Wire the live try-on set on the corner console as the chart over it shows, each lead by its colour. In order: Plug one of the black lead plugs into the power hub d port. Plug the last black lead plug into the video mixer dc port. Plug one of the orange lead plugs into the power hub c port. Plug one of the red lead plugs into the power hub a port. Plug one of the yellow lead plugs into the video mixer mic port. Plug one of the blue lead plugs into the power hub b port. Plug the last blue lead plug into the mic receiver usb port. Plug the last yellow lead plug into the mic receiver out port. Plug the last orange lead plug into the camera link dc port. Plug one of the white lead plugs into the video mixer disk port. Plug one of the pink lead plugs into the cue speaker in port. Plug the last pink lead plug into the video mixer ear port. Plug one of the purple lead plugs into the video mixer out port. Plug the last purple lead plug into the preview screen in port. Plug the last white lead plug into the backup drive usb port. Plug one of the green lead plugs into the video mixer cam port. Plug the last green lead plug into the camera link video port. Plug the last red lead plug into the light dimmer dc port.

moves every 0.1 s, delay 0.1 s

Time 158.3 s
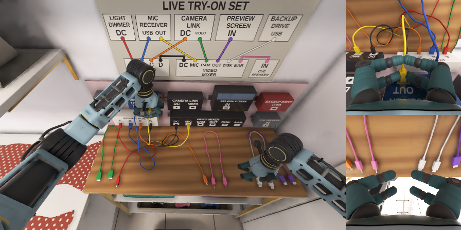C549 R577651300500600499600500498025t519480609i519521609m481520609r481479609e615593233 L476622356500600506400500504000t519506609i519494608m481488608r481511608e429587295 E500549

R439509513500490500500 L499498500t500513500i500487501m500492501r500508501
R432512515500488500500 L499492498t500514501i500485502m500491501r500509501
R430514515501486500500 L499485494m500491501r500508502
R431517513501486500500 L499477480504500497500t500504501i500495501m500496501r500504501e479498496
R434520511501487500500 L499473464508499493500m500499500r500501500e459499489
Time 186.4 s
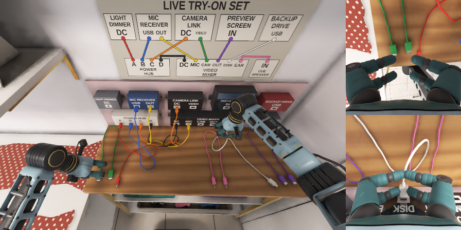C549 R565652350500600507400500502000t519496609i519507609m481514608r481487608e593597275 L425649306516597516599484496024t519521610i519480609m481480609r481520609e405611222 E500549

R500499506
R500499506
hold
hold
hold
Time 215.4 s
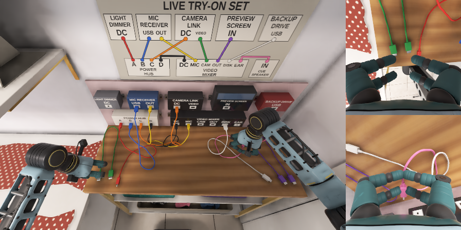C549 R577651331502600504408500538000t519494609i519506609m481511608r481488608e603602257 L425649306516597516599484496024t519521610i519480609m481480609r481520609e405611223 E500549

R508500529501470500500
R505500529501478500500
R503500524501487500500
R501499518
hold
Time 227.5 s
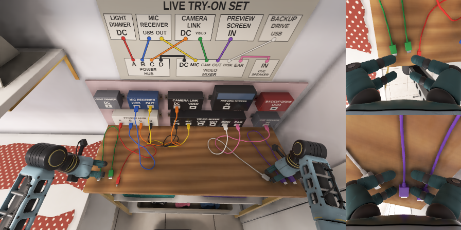C549 R616671309501600498594499533025t519480608i519521609m481521608r481479609e592614236 L425649306516597516599484496024t519521610i519480609m481480609r481520609e405611223 E500549

Rt500499501
Rt500504501i500496500m500496500r500505500
hold
Rt500504500i500495500m500495500
Rt500505500i500495500m500495500r500505500
Ri500496500m500500501r500500501
Rt500504501i500496501m500501500r500499500
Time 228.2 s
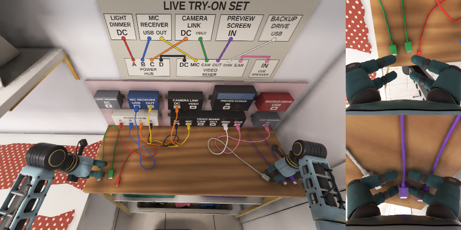C549 R615671308501600499594499533015t519484608i519516609m481517609r481484609e592614236 L425649306516597516599484496024t519521610i519480609m481480609r481520609e405611223 E500549

Rt500504501i500496501r500499500
Rt500505501i500495501
Rt500505500i500495500
Rt500505500i500495500
Rt500505500i500495500
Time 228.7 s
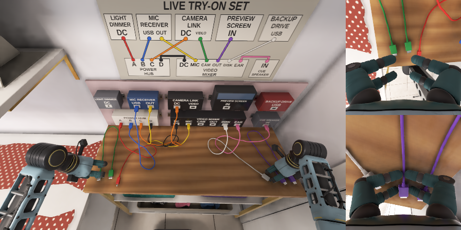C549 R615671309501600499594499533001t519492609i519509609m481518609r481483609e592614236 L425649306516597516599484496024t519521610i519480609m481480609r481520609e405611223 E500549

Rt500505500i500495500
Rt500501500i500499500m500499500r500501500
Rt500504496i500493495m500492496r500507496
Rt500508493i500487490m500486492r500513492
Rt500510491i500484486m500484488r500516488
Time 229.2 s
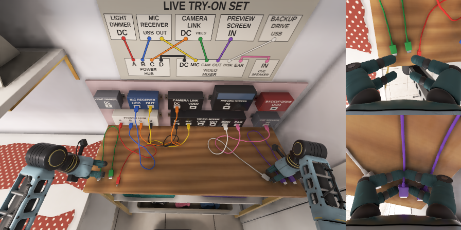C549 R616671309501600499594499533000t519494610i519508610m481517609r481484609e592614236 L425649306516597516599484496024t519521610i519480609m481480609r481520609e405611223 E500549

R500500499m500485489
R500498499r500515489
R500494499
R500490499
R500486499
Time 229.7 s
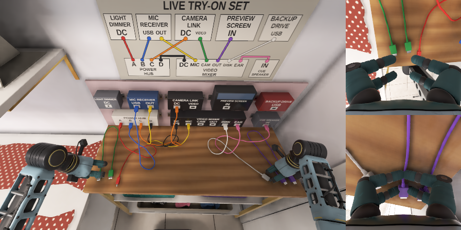C549 R615671308501600498594499533000t519495609i519507609m481515608r481485608e592614236 L425649306516597516599484496024t519521610i519480609m481480609r481520609e405611223 E500549

R500484499
R500485499
R500490499
hold
hold
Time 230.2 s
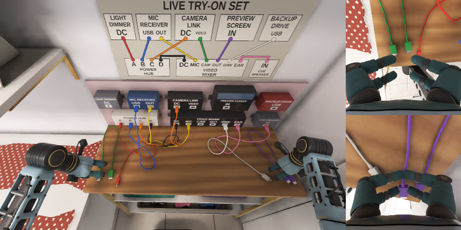C549 R615665308501600499594499533000t519495609i519507609m481515608r481485608e593613236 L425648306516597516599484496024t519521610i519480609m481480609r481520609e405611223 E500549

hold
R491495503500494500500
R482490507500486500500
R471485510500477500500
R464483512500470500500
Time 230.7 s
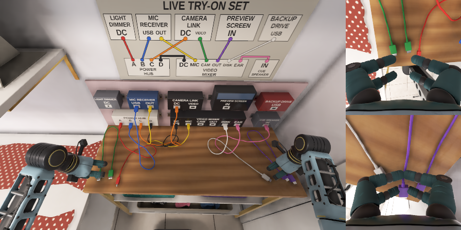C549 R612663310502600498591499541000t519495609i519507608m481515608r481485608e593613236 L425648306516597516599484496024t519521610i519480609m481480609r481520609e405611223 E500549

R460483512499466500500
R459485511499464500500
R460487509499463501500
R461488508499462501500
R462489506500462501500
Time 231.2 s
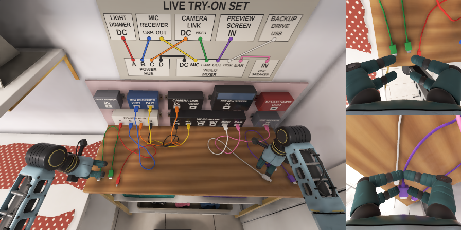C549 R596657315503600498561499579000t519495608i519507608m481515608r481485608e595612239 L425649306516597516599484496024t519521610i519480609m481480609r481520609e405611223 E500549

R462491505500462501500i500486488
R463492504500462501500
R464493504500462500500
R465494504500462500500
R466494503500462500500
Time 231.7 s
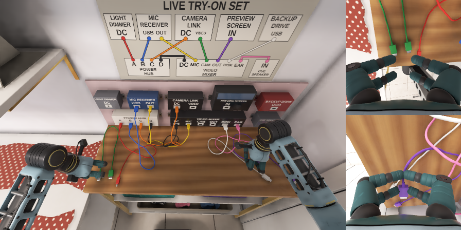C549 R581653318504600500510500599000t519495608i519507608m481515608r481485608e597610244 L425649306516597516599484496024t519521610i519480609m481480609r481520609e405611223 E500549

R467495503500462501500
R468496504500462501500
R468496505500462500500
R468497506500462500500
R469497507500463500500
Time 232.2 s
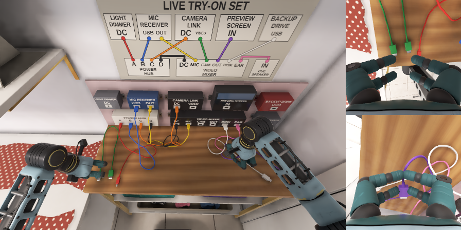C549 R567652320504600502456500590000t519495608i519507608m481515608r481485608e597609250 L425649306516597516599484496024t519521610i519480609m481480609r481520609e405611223 E500549

R470498509500463501500
R471498513500463501500
R473498517500462500500
R476499522501462500500
R480500527501463500500
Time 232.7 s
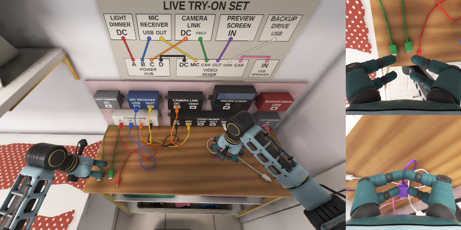C549 R555651325503600503416501554000t519495608i519507608m481515608r481485608e595607259 L425649306516597516599484496024t519521610i519480609m481480609r481520609e405611223 E500549

R485500533501464501500
R490500537501466500500
R495500538501473500500
R499500535501480500500
R500499528
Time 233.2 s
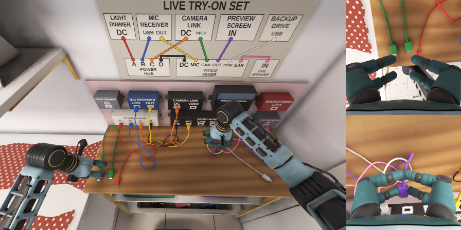C549 R550652340501600504400500510000t519495608i519506608m481515608r481485608e590603271 L425649306516597516599484496024t519521610i519480609m481480609r481520609e405611222 E500549

R501499519
R500499511
hold
hold
hold
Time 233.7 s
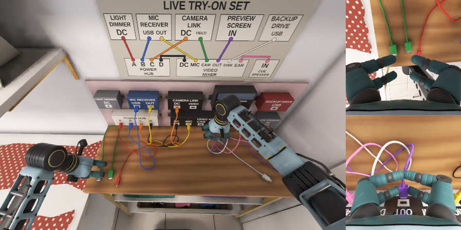C549 R550652347500600504400500503000t519495608i519507608m481515608r481485608e586600277 L425649305516597516599484496024t519521610i519480609m481480609r481520609e405611222 E500549

hold
R501500502501500500500
R501500505502500500500
R500501508502501500500
R500501508502501501500
R500500508502501501500
R500499507
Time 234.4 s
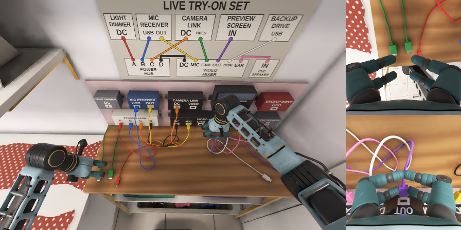C549 R550652349500600506400500504000t519495608i519507609m481515608r481485608e585600278 L425649306516597516599484496024t519521610i519480609m481480609r481520609e405611222 E500549

R501499506
R500499505
R501499505
R500500506
hold
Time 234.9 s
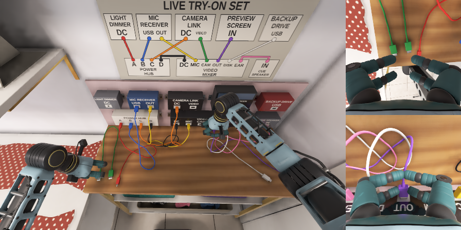C549 R550652352500600507400499505000t519495608i519507609m481515608r481485608e584599279 L425648306516597516599484496024t519521610i519480609m481480609r481520609e405611223 E500549

hold
hold
hold
R501500505
R501500507
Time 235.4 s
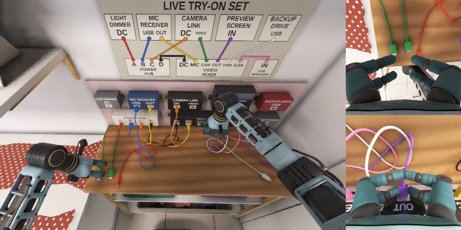C549 R550652353500600508400499505000t519495608i519507609m481515608r481485608e584599280 L425648306516597517599484496024t519521610i519480609m481480609r481520609e405611223 E500549

R501500509
R501501510
R501501509
hold
R500501506m500486490
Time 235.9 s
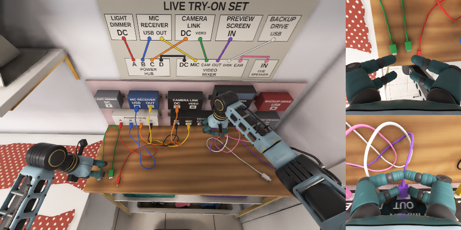C549 R550652355500600508400499505000t519495608i519507609m481515608r481485608e583598282 L425648306516597517599484496024t519521610i519480609m481480609r481520609e405611224 E500549

hold
R500500503
R500500499
R500500497
R500500496
R500500496
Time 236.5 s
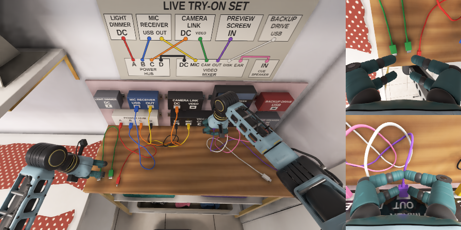C549 R550652354500600508400499505000t519495608i519507609m481515608r481485608e583599280 L425649306516597516599484496024t519521610i519480609m481480609r481520609e405611223 E500549

hold
hold
hold
R500500499501500499500t500507494i500488490m500488491r500513491
R500500500t500497498i500499496m500496496r500505496
R500499500502500500500t500486500i500512500m500505500r500495500
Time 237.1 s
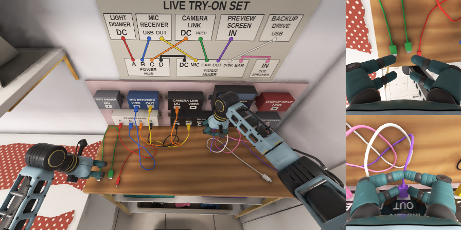C549 R550652353500600508400499505000t519495608i519507609m481515608r481485608e584599279 L425649305516597516599484496024t519521610i519480609m481480609r481520609e405611222 E500549

R500497499501500500500t500485501i500517501m500508501r500492501
R500492498500500500500t500484501i500517501m500509501r500491501
R500484493498500500500t500492501i500509501m500506501
R500475479r500497500
R500471463499501500500m500500501
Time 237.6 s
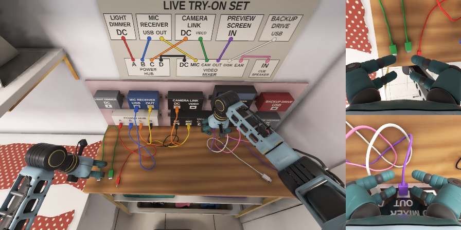C549 R550650353500600508400500505030t519477609i519523609m481523609r481477609e584599280 L425649305516597516599484496024t519521610i519480609m481480609r481520609e405611222 E500549

R499476447499507500500r500501500
R499485436499514500500
R499495434498522500500
R500503436498528501500
R505508442498532501500
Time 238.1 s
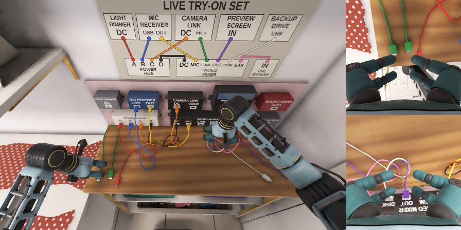C549 R549642333501600508401499517031t519476609i519523609m481524610r481476609e593602269 L425648306516597516599484496024t519521610i519480609m481480609r481520609e405611222 E500549

R512512448498534501500
R523514459498535500500e513508459
R533515469498535501500
R540513480498536501500
R543511487498536501500
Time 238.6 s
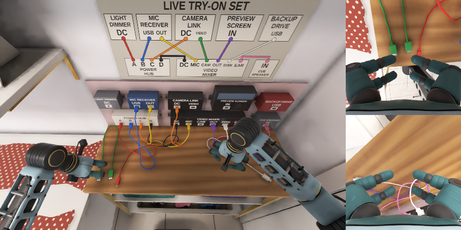C549 R555646314503600506420499560031t519476609i519523609m481523610r481477609e600606251 L425649306516597516599484496024t519521610i519480609m481480609r481520609e405611223 E500549

R545509493498536500500
R545508496499536500500
R546507498499536500500
R547506499499536500500
R549506500500536500500
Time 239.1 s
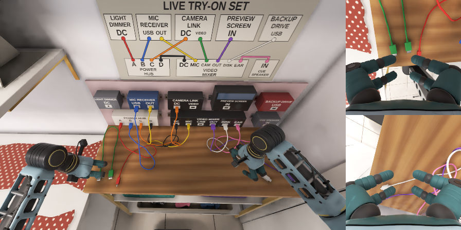C549 R573650310503600502461499592031t519476609i519523609m481523610r481477609e604605241 L425649306516597516599484496024t519521610i519480609m481480609r481520609e405611223 E500549

R550506501500536500500
R551506502500536500500
R553505502500535500500
R555506502500535500500
R557507502500534500500
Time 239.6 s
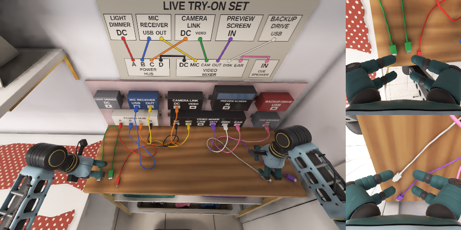C549 R594653311502600500512500599031t519476609i519523609m481523610r481477609e605605236 L425649306516597516599484496024t519521610i519480609m481480609r481520609e405611223 E500549

R559513502500533500500
R557519502500530500500
R543526501500524499500
R526528501501518499500
R512521500501510499500
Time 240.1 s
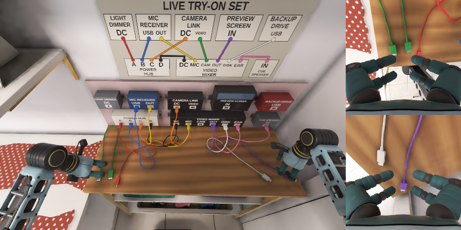C549 R617659312500600498555501584031t519476609i519523609m481523610r481477609e604605237 L425649306516597516599484496024t519521610i519480609m481480609r481520609e405611223 E500549

hold
hold
hold
hold
R502502496
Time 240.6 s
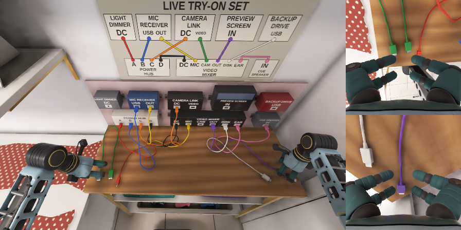C549 R620664312501600499562500578031t519476609i519523609m481523610r481477609e603606238 L425649306516597516599484496024t519521610i519480609m481480609r481520609e405611223 E500549

R505504492500500499500
R507506489
R507506489
R505507491
R503508495
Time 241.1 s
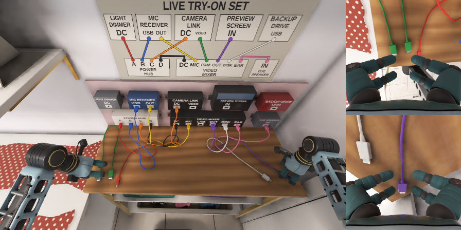C549 R622666309501600499562500578031t519476609i519523609m481523610r481477609e603606236 L425649306516597516599484496024t519521610i519480609m481480609r481520609e405611223 E500549

R501508498
R499508499
R499508499
R499508499
hold
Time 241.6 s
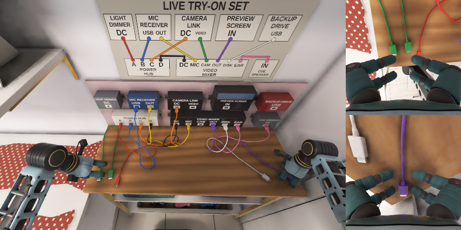C549 R623670308501600499562500578031t519476609i519523609m481523610r481477609e603606235 L425649306516597516599484496024t519521610i519480609m481480609r481520609e405611223 E500549

hold
hold
hold
R500502499t500505500i500495500m500495499r500505500
hold
R500503499t500505500i500495500m500495499r500505500
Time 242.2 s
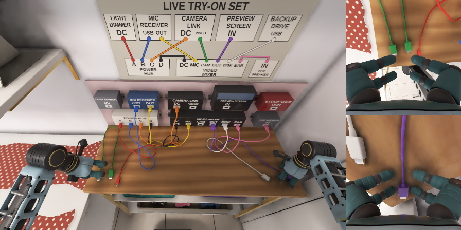C549 R623671308501600499562500578030t519477609i519523609m481523609r481477609e603607236 L425649306516597516599484496024t519521610i519480609m481480609r481520609e405611223 E500549

R500503499t500505500i500495500m500495500r500505500
Ri500496500m500495500r500505500
R500502499t500504501i500496501
R500501499t500504501i500496501m500501500r500499500
Rt500504501i500496501
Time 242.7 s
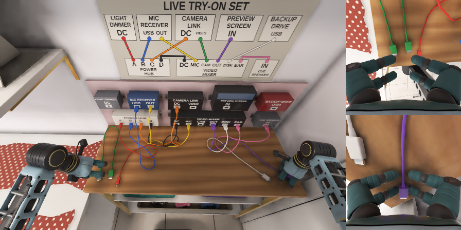C549 R623671309502600499562500578015t519485608i519516608m481517609r481484609e603607236 L425649306516597516599484496024t519521610i519480609m481480609r481520609e405611223 E500549

R500500499t500504501i500496501
Rt500504500i500496500
R500498499t500505500i500495500
R500496499t500505500i500495500
R500491499t500505500i500495500
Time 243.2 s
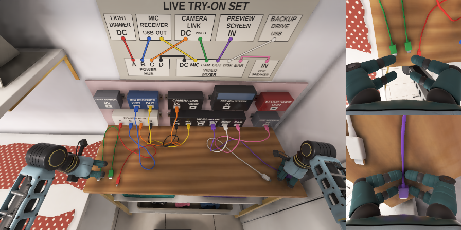C549 R623671308501600499562500578002t519491609i519510609m481518609r481482609e602607235 L425649306516597516599484496024t519521610i519480609m481480609r481520609e405611223 E500549

R500488499t500505500i500495500
Rt500505499i500494499
Rt500503498i500496497m500496499r500503499
R499498499t500507493i500489491m500490494r500510494
Rt500510490i500484486m500485490r500515490
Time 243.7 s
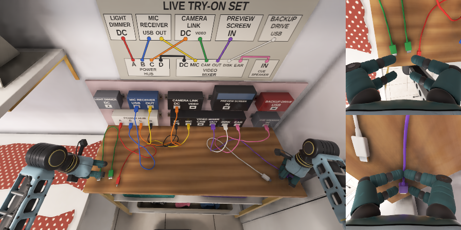C549 R623668308502600499562500578000t519494611i519508611m481517609r481483609e603606235 L425649306516597516599484496024t519521610i519480609m481480609r481520609e405611223 E500549

Rt500511490i500483485m500486490r500514490
Rm500488492r500512492
Rt500511491m500495498r500505498e496504500
R500499499t500509494i500487490m500500502r500501502e485512503
Rt500507496i500491494m500503504r500497504e471521507
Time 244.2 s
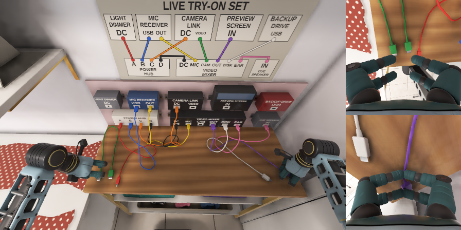C549 R623668308502600499562500578000t519495609i519507610m481505602r481494602e603606235 L425649306516597516599484496024t519521610i519480609m481480609r481520609e405611223 E500549

Rt500506497i500492495m500504503r500497503e462525512
Rt500507496i500490494m500502502r500499502e457525516
Rt500507495i500489493m500499500r500501500e455522519
R499500498t500508494i500488492m500498499r500502499e458517520
Ri500488491r500502498e471510515
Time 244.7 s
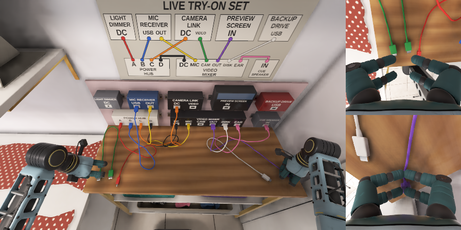C549 R623667308501600500562500578000t519495611i519507611m481508606r481492606e589615240 L425649306516597516599484496024t519521610i519480609m481480609r481520609e405611223 E500549

Rt500509494i500487491m500498499r500503498
Rt500509493i500486490m500497498
R500500499i500486489r500503498
Rt500510492i500485489m500497498r500503498
Ri500484488m500497498r500504498
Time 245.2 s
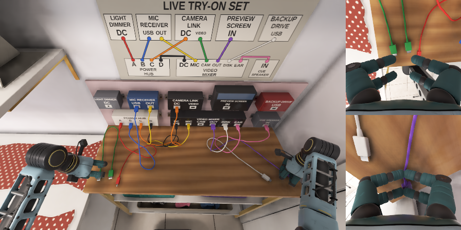C549 R623668308501600499562500578000t519496611i519507611m481506605r481493605e582618244 L425649306516597516599484496024t519521610i519480609m481480609r481520609e405611223 E500549

R499498500500499499500t500511491i500484487m500496497r500504497
R495487501500493500500t500509493i500486490m500499499r500502499
R489476503501486500500t500508494i500488492m500501500r500499500
R476469508503478499500
R465469512505472499500t500509493i500487490m500498499r500501499
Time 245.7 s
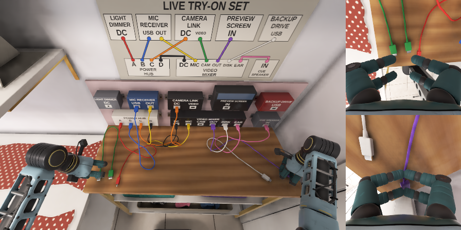C549 R621665309502600499557499582000t519495611i519507611m481507605r481494605e582618243 L425649306516597516599484496024t519521610i519480609m481480609r481520609e405611223 E500549

R456473514506468498500t500510492i500485489m500496498r500503498
R452476513507466498500t500511491i500484487m500495497r500505497
R451478511505465498500t500512490i500483485m500495496r500506496
R452479509503464497500t500513489i500481484m500494495r500507495
R453480506504464496500i500481483m500493495
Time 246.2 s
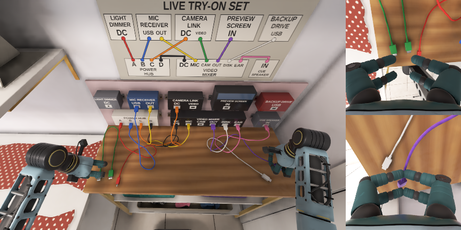C549 R605653314504600509516491598000t519496611i519507611m481506604r481494605e581619239 L425649306516597516599484496024t519521610i519480609m481480609r481520609e405611223 E500549

R455481505505463496500
R455480504507463496500
R457480504507463495500
R458479504506464494500
R459479505504464494500
